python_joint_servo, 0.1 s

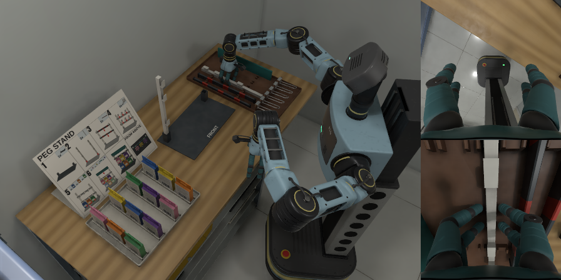R joints 97 67 -114 65 100 -76 -65, 495 -531 800, -1 -1 -100, 50 87 -1, 25, tips 19 -21 131, 19 20 131, -19 21 131, -19 -21 131. L joints 118 41 -97 122 -69 85 -9, 365 85 974, 6 -5 -100, 2 -100 5, 112, tips 19 66 131, 19 -66 131, -19 -66 131, -19 66 131. Torso joints 600. Base. Camera 447 858 2015, 6 -63 -77, -99 -10 0
right.servo_j([1.696, 1.171, -1.989, 1.128, 1.740, -1.321, -1.126])
right.gripper.move(0.025)
right.move_thumb(0.019, -0.021, 0.131)
right.move_index(0.019, 0.020, 0.131)
right.move_middle(-0.019, 0.021, 0.131)
right.move_ring(-0.019, -0.021, 0.131)
left.servo_j([2.051, 0.712, -1.689, 2.138, -1.211, 1.484, -0.152])
left.gripper.move(0.112)
left.move_thumb(0.019, 0.066, 0.131)
left.move_index(0.019, -0.066, 0.131)
left.move_middle(-0.019, -0.066, 0.131)
left.move_ring(-0.019, 0.066, 0.131)
torso.move(0.600)
base.move(0.000, 0.000, 0.000)

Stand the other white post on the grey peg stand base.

right.gripper.move(0.016)
right.move_thumb(0.019, -0.016, 0.131)
right.move_index(0.019, 0.014, 0.131)
right.move_middle(-0.019, 0.016, 0.131)
right.move_ring(-0.019, -0.015, 0.131)
